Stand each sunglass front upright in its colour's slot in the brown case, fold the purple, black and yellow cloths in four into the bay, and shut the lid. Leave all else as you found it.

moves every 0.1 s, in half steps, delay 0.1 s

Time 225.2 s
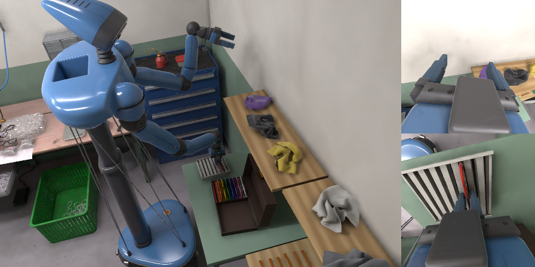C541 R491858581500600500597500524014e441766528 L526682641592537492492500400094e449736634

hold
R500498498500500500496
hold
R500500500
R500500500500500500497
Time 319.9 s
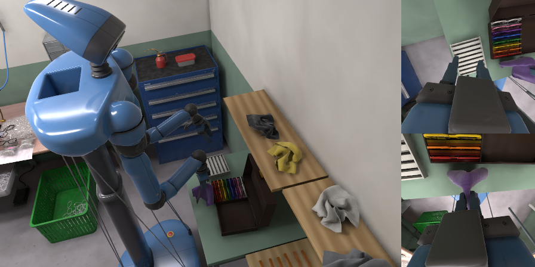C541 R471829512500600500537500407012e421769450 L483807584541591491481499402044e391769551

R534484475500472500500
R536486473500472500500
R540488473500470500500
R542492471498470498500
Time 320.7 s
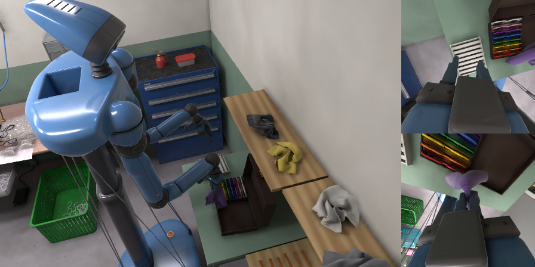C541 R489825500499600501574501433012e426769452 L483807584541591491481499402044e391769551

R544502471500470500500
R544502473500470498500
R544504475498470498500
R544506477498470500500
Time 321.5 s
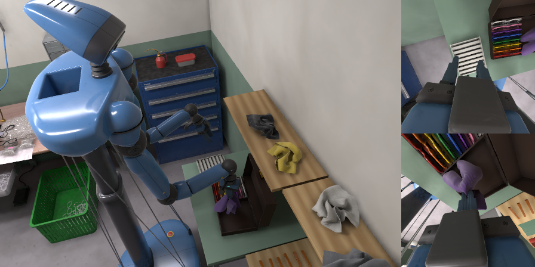C541 R508827490500600500596500473003e437767456 L484807584541591491481500402044e391769551

R538510487500474500500
R538510489500476500500
R536512491500478500500
R532512493500480498500
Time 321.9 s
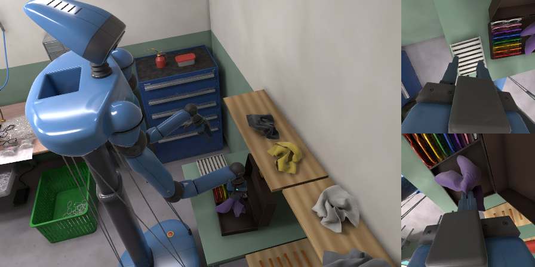C541 R516830487499600500600501491003e442765457 L483807584541591492481500402044e391769551

R530512495500480498500
R528512496500480500500
R526512498500482500500
R520510500500486500500
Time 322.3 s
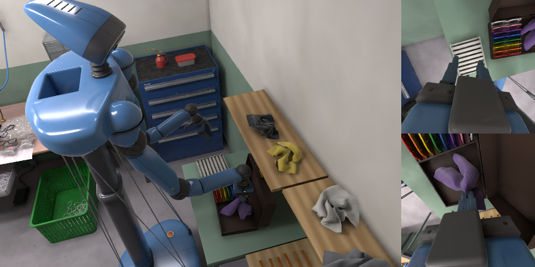C541 R523833486499600500600501506003e449763458 L483807584541591492481500402044e391769551

R510506500
R504500500500498498500
hold
hold
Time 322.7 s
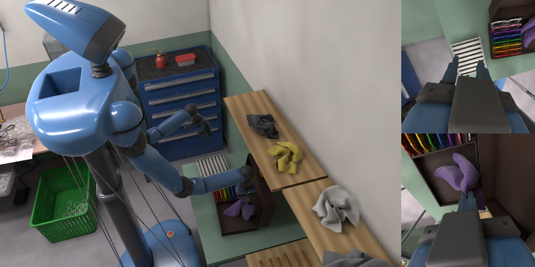C541 R526834486500600500599500513003e452762459 L484807584541591491481499402044e391769551

hold
hold
hold
hold
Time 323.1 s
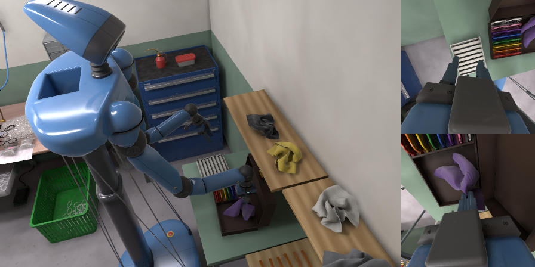C541 R526834486500600500599500513003e452762459 L483807584541591492481500402044e391769551

hold
hold
hold
hold
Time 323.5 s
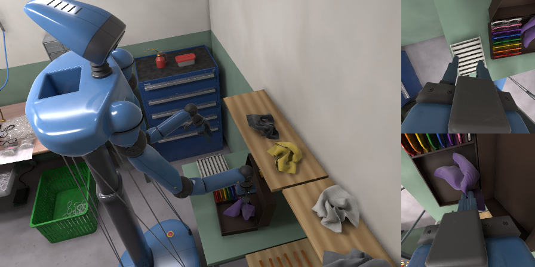C541 R526834486500600500599500513003e452762459 L483807584541591491481500402044e391769551

R494488500502498500500 L500502492498504496500
R488474500504498498500 L498504482496506494500
R482466498504498496500 L496504476496506492500
R480464498506498496500 L496506472496508490500
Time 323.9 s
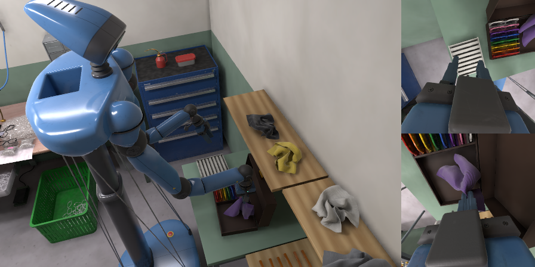C541 R525831486501600501599499513003e449763458 L484807582543590489478498402044e390769550

R480458500506496494500 L497506470494510488500
R478454500506496494500 L497508468494512486503
R476454502508496496500 L497508466494512486500
R476452502508496496500 L495510464492512486500
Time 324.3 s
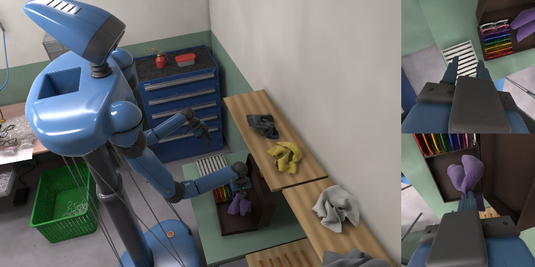C541 R519821486506600507599493516003e440766455 L483809575550584481470497405044e383769547

R476446502508496494500 L495508462492512484500
R474444504508496494500 L495508462492512484503
R474444506508496494500 L495508460492512484495
R474444508508496494500 L493510460492514484500
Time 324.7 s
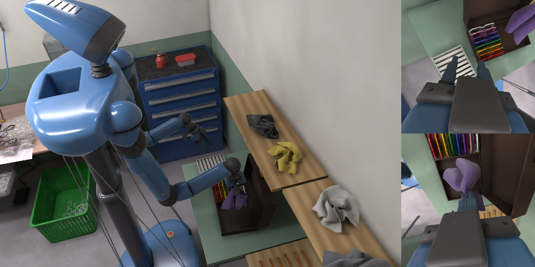C541 R514810486509599512598488518003e435767453 L482811567557578472462495408047e379768544

R474444510508496494500 L493510460492514484500
R476442512508496494500 L495508460494512484504
R476444514508496494500 L495508460494512484500
R476446516508496494500 L493508460492514486500
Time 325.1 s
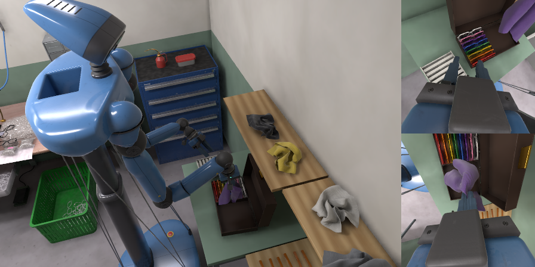C541 R509797489514597519596482520003e430768451 L481813558562569462452495412041e374767542

R476448518508496494500 L495508462492514486500
R478452520508496494500 L495508464492512486500
R478456524508496496500 L493508466492510486500
R481462530508496496500 L493506468494510486500
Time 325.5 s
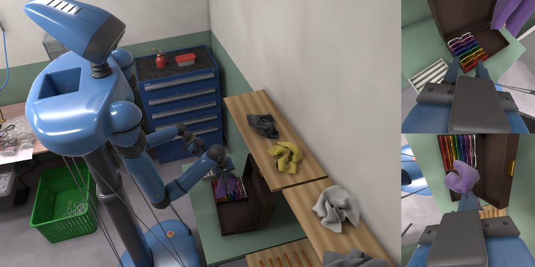C541 R503785493519595525595475521003e428769451 L480815549565558451442496418041e371766541

R483470532508496494500 L495506470494510488500
R485476534506496494500 L496506472494510490500
R489484534506498496500 L496504476496508490500
R493492530504498498500 L498504482498506492500
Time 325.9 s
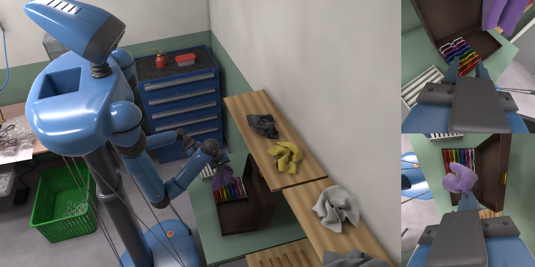C541 R499779500522593530593471523003e427769452 L479817543566550445437498423041e371766541

R496496516 L498502490498504496500
R498498506
R500500500502500498500
hold
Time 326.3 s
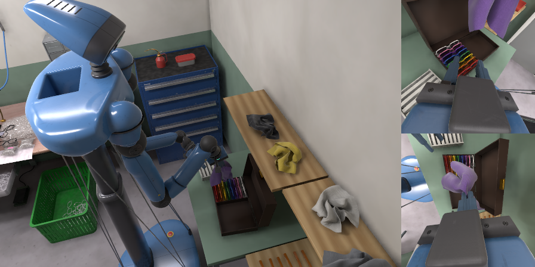C541 R498778504522592532593470523003e427769452 L478817540566547442434499425041e370766541

hold
hold
hold
hold
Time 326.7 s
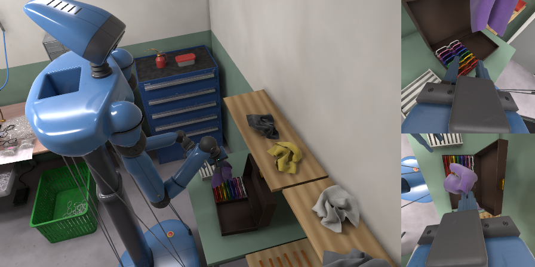C541 R498778504523592532592469523003e427769452 L478817540566547442434499425041e371766541

hold
hold
hold
hold
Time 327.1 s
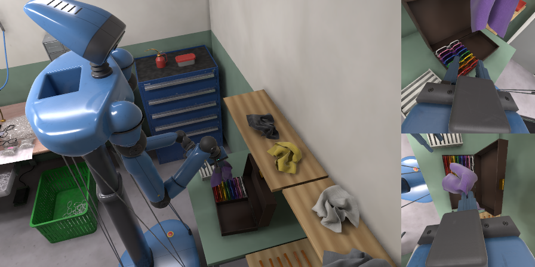C541 R498778504523592532592469523003e427769452 L478817540566547442434499425041e371766541

hold
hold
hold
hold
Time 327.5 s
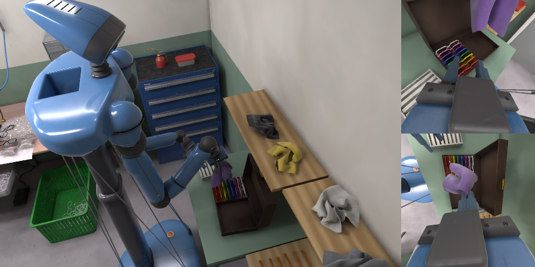C541 R498778504523592532592469523003e427769452 L478817540566547442434499425041e371766541

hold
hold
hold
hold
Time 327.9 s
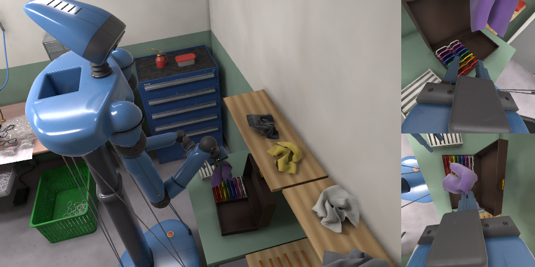C541 R498778504523592532592469523003e427769452 L478817540566547442434499425041e371766541

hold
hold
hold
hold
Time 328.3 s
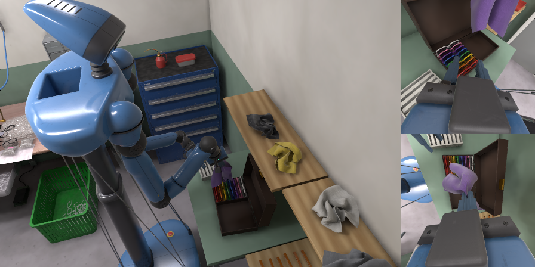C541 R498778504523592532592469523003e427769452 L478817540566547442434499425041e371766541

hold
R502498500 L502498492494500496500
R504494502 L504498484488500494500
R506492502 L506498482486500492500
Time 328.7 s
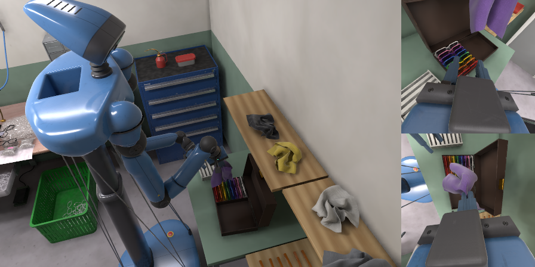C541 R499777504523592532592469523003e428768452 L479817539567543440434497425041e371766541

R508494502 L506496480484500490500
R508494502 L504496476482500490500
R508492502 L504496474480498490500
R510490502 L506496472478498488500
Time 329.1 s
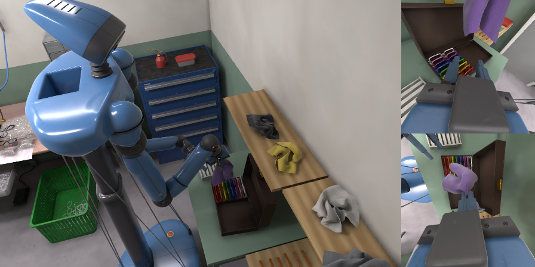C541 R501776504523592532592469523003e430768454 L480816533570529435434492425041e371767543

R510490502 L505496470478500488500
R510490504 L505494470476500488500
R510490504 L506494472476500486500
R510488504 L506496472476498486500
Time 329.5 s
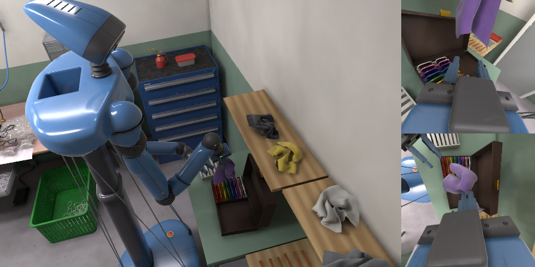C541 R503774505523592532592469523003e433768455 L481815527572510432434484427041e374767546

R510488502 L505494470474498486500
R512490502 L505494470474500486500
R512490502 L504496472476500488500
R510490502 L506496474478500488500
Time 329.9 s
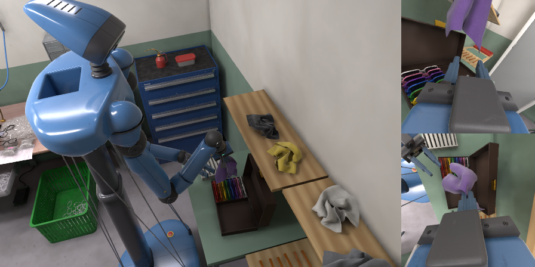C541 R505771505523592532592469523003e437767457 L483814520573490433432477430041e380768549

R510490504 L506494474478500488500
R510490504 L504494474478498488500
R508492502 L504496476480498488500
R508492502 L504498480482500490500
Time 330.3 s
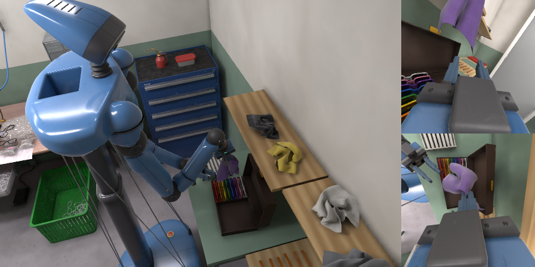C541 R508769506523592532592469523003e439766458 L484814515572472437431472433041e389769551

R508492502 L504496482482500492500
R506494500 L502496482484500492500
R506496500 L502498486488500492500
L502498492
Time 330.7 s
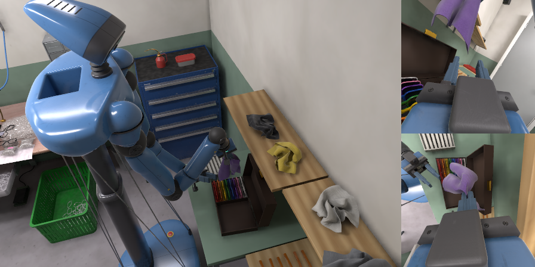C541 R509768506523592532592469523003e441765459 L484813511570460441429468437041e401769550

hold
hold
hold
hold
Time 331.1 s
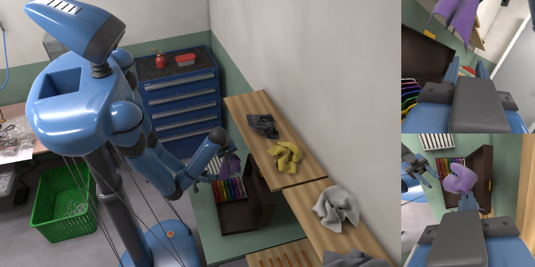C541 R509768506523592532592469523003e441765459 L484813511570460441429468437041e401769550

R500498500
L500500500498500500500
hold
hold
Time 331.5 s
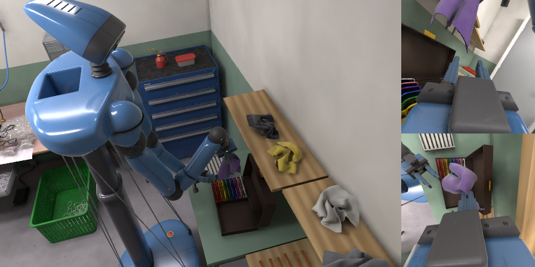C541 R509768506523592532592469523003e441765459 L484813511570459442429468437041e401769550

hold
hold
hold
hold
hold
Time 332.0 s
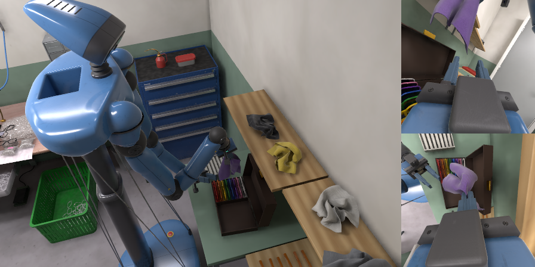C541 R509768506523592532592469523003e441765459 L484813511570459442429468437041e402769550

hold
hold
hold
hold
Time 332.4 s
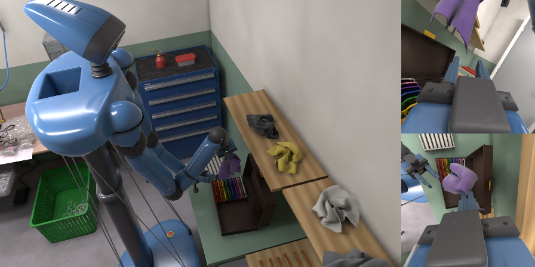C541 R509768506523592532592469523003e441765459 L484813511570459442429468437041e402769550

hold
hold
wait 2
L500500500500500500503
L506496496
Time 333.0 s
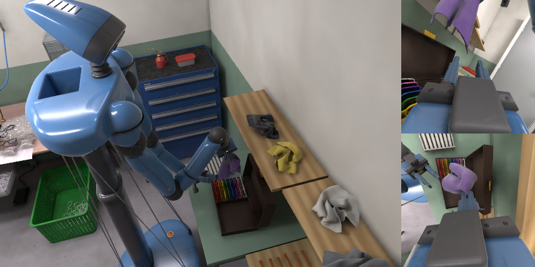C541 R509768506523592532592469523003e441765459 L484813511570459442429468437041e402769550

L512492492500500500497
L516490488
L518488488500500500493
L520486486
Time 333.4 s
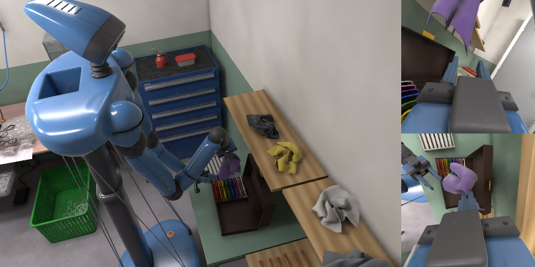C541 R509768506523592532592469523003e441765459 L487811509570459442429468437043e402769550

L520486486
L522486486
L522486486500500500497
L520488486
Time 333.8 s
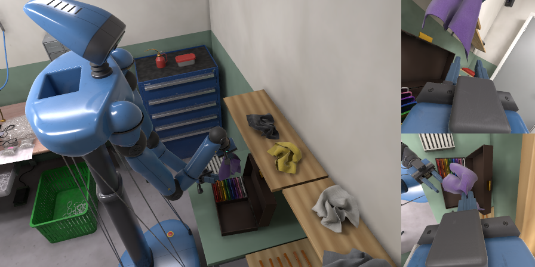C541 R509768506523592532592469523003e441765459 L493808505570459442429468437033e404768549

L518488486
L516490488
L512492490
L506494496
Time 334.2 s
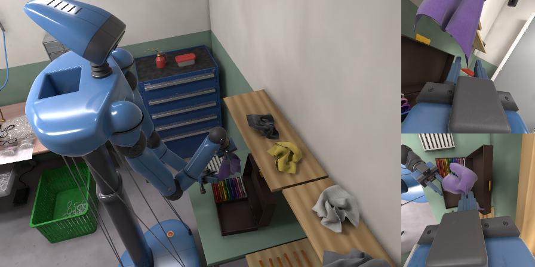C541 R509768506523592532592469523003e441765459 L496806502570459442429468437033e405768548

L502498500500500500503
L500500500
hold
hold
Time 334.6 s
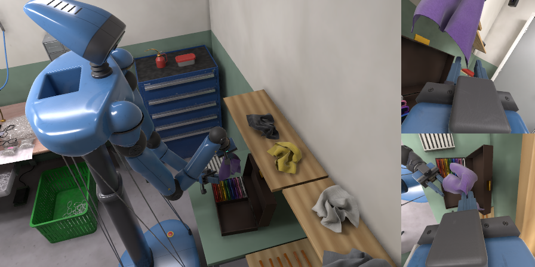C541 R509768506523592532592469523003e441765459 L496806502570459442429468437033e405768548

L500500500502500500496
hold
hold
L500498500500500500464
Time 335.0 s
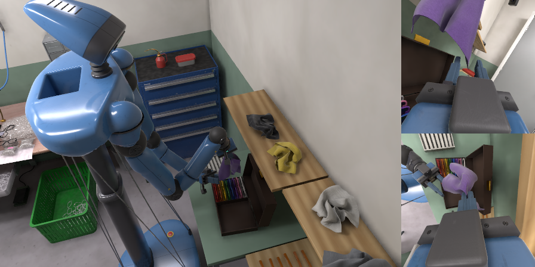C541 R509768506523592532592469523003e441765459 L496806502570460441429468437032e405768548

hold
hold
L498500500
hold
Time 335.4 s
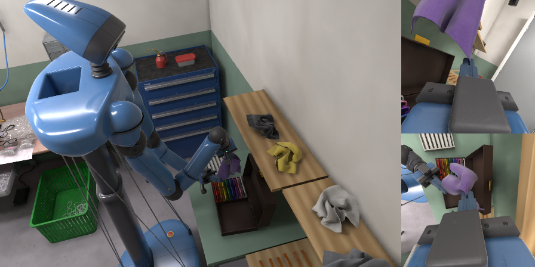C541 R509768506523592532592469523003e441765459 L496805502570460441429468437002e405768548

hold
hold
R498500498 L496496504504500504500
R498500494502500500500 L490492510508498508500
R500502492504500500500 L486490514510498510500
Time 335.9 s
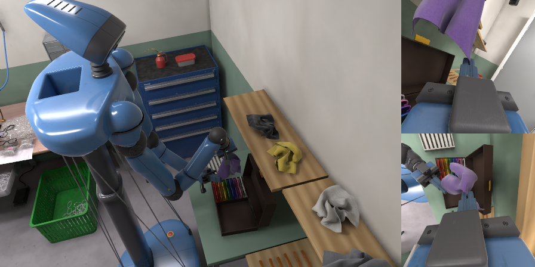C541 R509768506523592533592469522003e441765459 L496805503572464440430468436002e398769550

R500502490504502498500 L486486516512496510500
R498504490504502498500 L486482518514496512500
R500506490504502498500 L486480518514496514500
R502506488504502498500 L488480518516496514500
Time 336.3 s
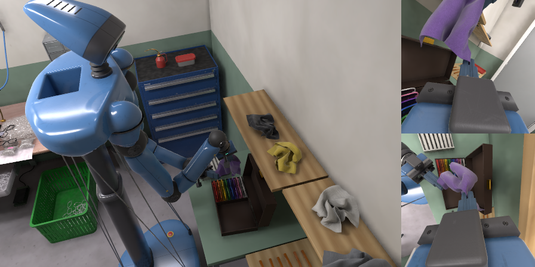C541 R509769504524590536592467520003e439766456 L493801507576477439435469431002e383769553

R500508488506500498500 L488478518516496516500
R500508488506500498500 L490474520518494516500
R498510488506502498500 L490472520518494516500
R498510488506502498500 L492470520518494518500
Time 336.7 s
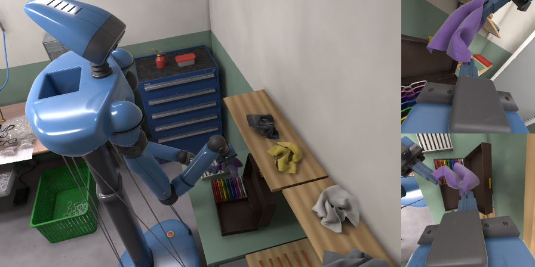C541 R509771501526588539592465518003e435767454 L490796511580495440441471424002e370767553

R498510488506502498500 L492470518520494518500
R498512490506502498500 L494468518520496518500
R498512492506502498500 L498468520520496518500
R496514492506502498500 L498468520520494518500
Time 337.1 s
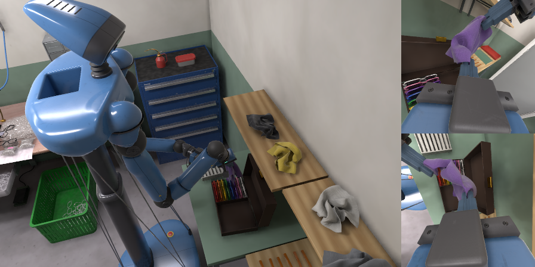C541 R509773499527586543592464515003e432768452 L489789515581513443447475419002e364765553

R496514492506502498500 L498468518520494518500
R496514494506502498500 L500468518520494518500
R494514494506502498500 L502468518520494520500
R494516496504502498500 L502468518520494520500
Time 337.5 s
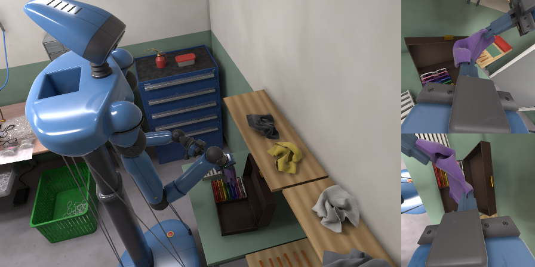C541 R508777497529584546592462512003e425769449 L489781520580535451454482413002e362764553

R494514498504502498500 L504468518520494518500
R494514500506502498500 L504470516520496516500
R494512500506502498500 L504470514518496516500
R494512500504502498500 L504472512516494516500
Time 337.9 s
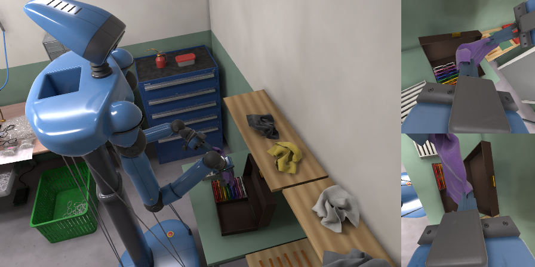C541 R506780497531581549591460509003e420769447 L490774523576551460459490409002e369766553

R496512500504502498500 L504474512516496514500
R496510502504500498500 L504474510514496512500
R494508502504500498500 L504476510514496512500
R496508502504502498500 L504480510512498512500
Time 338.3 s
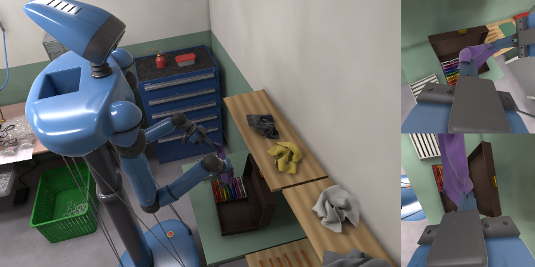C541 R505783497532580551591459508003e417769447 L491769526572561468463496407002e375768553

R496506502 L502482508510498510500
R498504502502500500500
L500496500
hold
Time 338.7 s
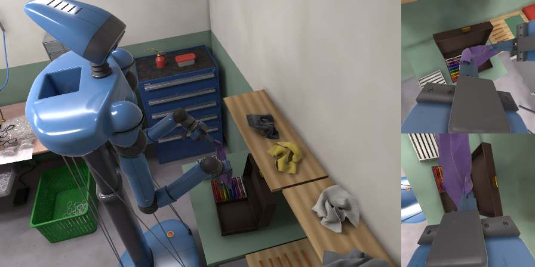C541 R505784498533579552591458506003e415769446 L491766527569567473464499407002e383769552

hold
R498500498500500500533
hold
R500500500
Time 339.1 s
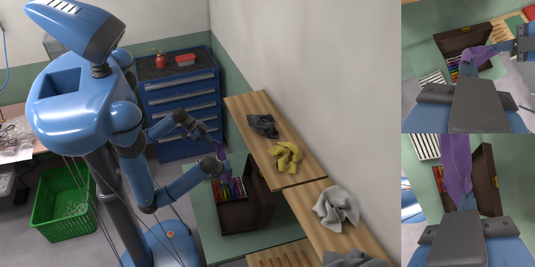C541 R505784498533579552591458506003e415769446 L491766527569567472464499407002e383769552

hold
hold
hold
hold
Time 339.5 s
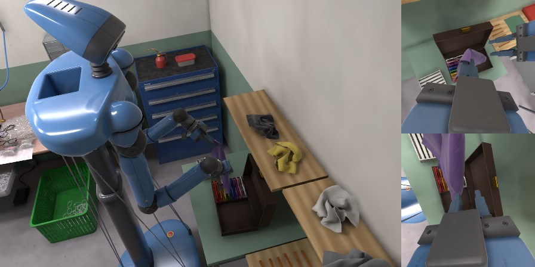C541 R505784498533579552591458506036e415769446 L491766527569567472464499407002e383769552

hold
hold
hold
hold
